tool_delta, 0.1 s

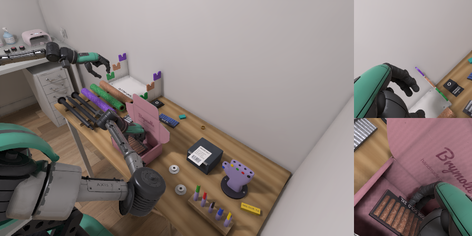R -154 704 627, 9 99 -10, 67 1 74, 52, tips 15 10 124, 24 78 125, 6 76 126, -10 43 56, -22 41 51. L -333 499 885, 37 90 22, -78 43 -46, 31, tips 15 -23 124, 24 -70 125, 6 -70 125, -10 -40 66, -22 -39 60. Base. Camera 761, 3 66 75, 100 -5 0

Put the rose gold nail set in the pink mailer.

R504501528500500500485t499513499i500499500m500488496r500499500l500500500 L500500500500500500501t500500500i500499500m500500500r500500500l500500501 B500500500
